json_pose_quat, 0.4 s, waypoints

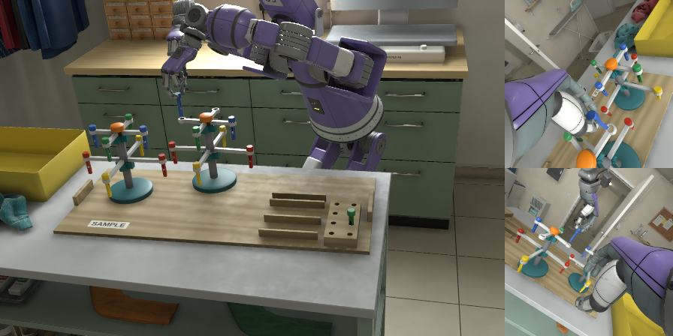R 354 -323 305, 31 22 -93, 76 53 38, 46, tips 15 16 124, 24 77 125, 6 77 125, -10 40 66. L 543 -107 312, 0 -1 -100, -100 2 0, 14, tips 15 -31 124, 24 -60 126, 6 -60 125, -10 -43 56. Base. Camera 1511 1238 934, -59 -65 -48, -70 71 -9
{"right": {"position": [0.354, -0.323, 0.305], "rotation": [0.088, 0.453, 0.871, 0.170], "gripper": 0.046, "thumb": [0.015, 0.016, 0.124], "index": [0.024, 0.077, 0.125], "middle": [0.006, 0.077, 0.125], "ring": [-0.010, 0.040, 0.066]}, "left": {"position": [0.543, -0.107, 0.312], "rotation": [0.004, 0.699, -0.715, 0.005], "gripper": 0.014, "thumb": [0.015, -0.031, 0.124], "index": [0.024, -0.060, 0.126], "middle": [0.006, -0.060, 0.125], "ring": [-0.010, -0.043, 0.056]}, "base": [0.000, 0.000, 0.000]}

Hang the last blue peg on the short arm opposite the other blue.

{"right": {"thumb": [0.014, 0.016, 0.124], "index": [0.024, 0.078, 0.125], "ring": [-0.010, 0.040, 0.065]}, "left": {"position": [0.540, -0.109, 0.303], "rotation": [0.010, 0.699, -0.715, 0.009], "gripper": 0.000, "thumb": [0.017, -0.044, 0.121], "index": [0.023, -0.052, 0.124], "middle": [0.006, -0.056, 0.123], "ring": [-0.010, -0.042, 0.056]}}
